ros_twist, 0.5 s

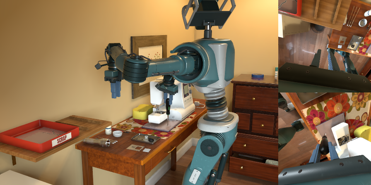R 310 -170 955, 12 -23 -97, 97 -17 16, 25. L 359 328 1095, 1 0 -100, 1 -100 0, 24. Base. Camera -365 1397 1382, 48 -85 -21, -87 -49 -2

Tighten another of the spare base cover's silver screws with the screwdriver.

right_twist: {linear: {x: 0.002, y: -0.005, z: -0.014}, angular: {x: 0.00, y: 0.00, z: 0.00}}
right_gripper: {position: 0.000}
left_twist: {linear: {x: 0.000, y: 0.000, z: 0.000}, angular: {x: 0.00, y: 0.00, z: 0.00}}
left_gripper: {position: 0.025}
cmd_vel: {linear: {x: 0.000, y: 0.000}, angular: {z: 0.000}}
